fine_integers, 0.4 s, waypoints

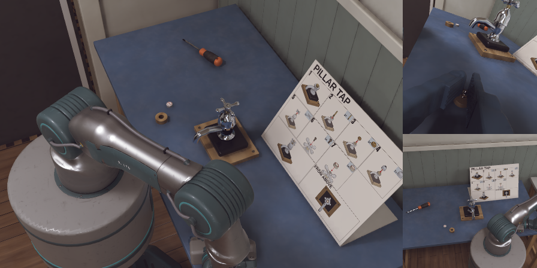R 300 -144 845, 32 91 -28, 95 -31 5, 8. Base. Camera 31 -766 2000, 23 60 -77, 93 -37 -1
29995,-14449,84537,-16638,-12553,-13051,777,0,0,0

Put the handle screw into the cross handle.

30937,-12823,90155,-16381,-12792,-12613,594,6,-5,2
